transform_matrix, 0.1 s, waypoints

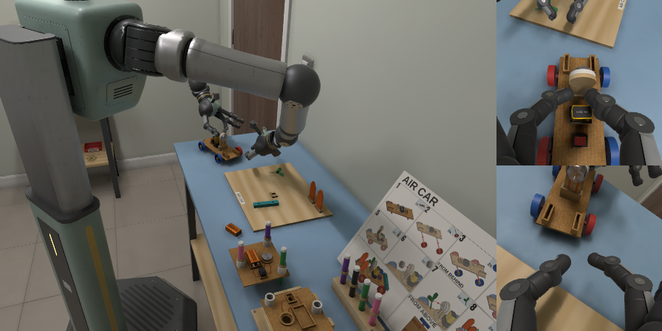R 505 -219 75, 23 76 -61, 94 -1 34, 18, tips 0 -19 145, 23 102 129, 0 17 146, -23 100 131. L 520 -52 95, -24 -73 -64, -95 31 0, 12, tips 0 15 145, 23 -103 129, 0 -14 147, -23 -103 129. Base. Camera -479 -930 743, 69 51 -52, 60 -80 2
right matrix: -0.252 0.941 0.227 0.505 0.651 -0.009 0.759 -0.219 0.716 0.339 -0.610 0.075; gripper: 0.018; thumb: 0.000 -0.019 0.145; index: 0.023 0.102 0.129; middle: 0.000 0.017 0.146; ring: -0.023 0.100 0.131
left matrix: -0.196 -0.950 -0.241 0.520 -0.611 0.311 -0.728 -0.052 0.767 0.005 -0.642 0.095; gripper: 0.012; thumb: 0.000 0.015 0.145; index: 0.023 -0.103 0.129; middle: 0.000 -0.014 0.147; ring: -0.023 -0.103 0.129
base: 0.000 0.000 0.000

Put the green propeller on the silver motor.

right matrix: -0.418 0.897 0.146 0.510 0.810 0.295 0.506 -0.263 0.411 0.330 -0.850 0.067; gripper: 0.019; ring: -0.023 0.103 0.129
left matrix: -0.203 -0.948 -0.246 0.520 -0.608 0.319 -0.727 -0.053 0.767 0.002 -0.641 0.095
base: 0.000 0.001 0.000
